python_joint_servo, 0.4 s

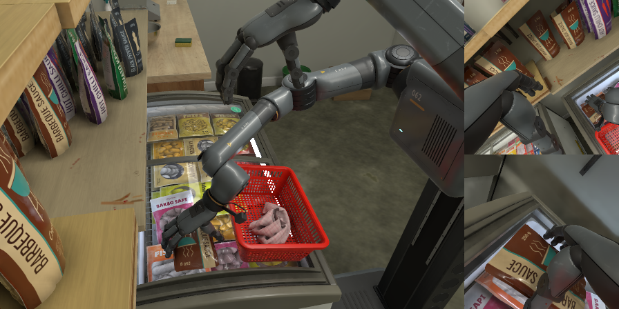R joints 76 22 -77 48 -122 48 -134, 716 19 890, 2 0 -100, 99 11 2, 96, tips 17 -26 116, 30 118 116, 6 118 118, -19 119 114. L joints 110 62 -61 91 87 -97 54, 592 131 1400, 0 0 -100, -100 0 0, 96, tips 17 13 122, 29 -106 123, 6 -107 125, -18 -107 121. Torso joints 686. Camera 731 603 1637, -15 -78 -61, -98 19 1
right.servo_j([1.331, 0.392, -1.347, 0.831, -2.129, 0.843, -2.335])
right.gripper.move(0.096)
right.move_thumb(0.017, -0.026, 0.116)
right.move_index(0.030, 0.118, 0.116)
right.move_middle(0.006, 0.118, 0.118)
right.move_ring(-0.019, 0.119, 0.114)
left.servo_j([1.921, 1.087, -1.057, 1.594, 1.527, -1.694, 0.938])
left.gripper.move(0.096)
left.move_thumb(0.017, 0.013, 0.122)
left.move_index(0.029, -0.106, 0.123)
left.move_middle(0.006, -0.107, 0.125)
left.move_ring(-0.018, -0.107, 0.121)
torso.move(0.686)

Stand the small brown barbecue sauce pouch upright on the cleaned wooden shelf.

right.servo_j([1.340, 0.406, -1.346, 0.852, -2.125, 0.856, -2.330])
right.move_thumb(0.017, -0.014, 0.121)
right.move_index(0.029, 0.098, 0.125)
right.move_middle(0.006, 0.097, 0.124)
right.move_ring(-0.017, 0.098, 0.121)
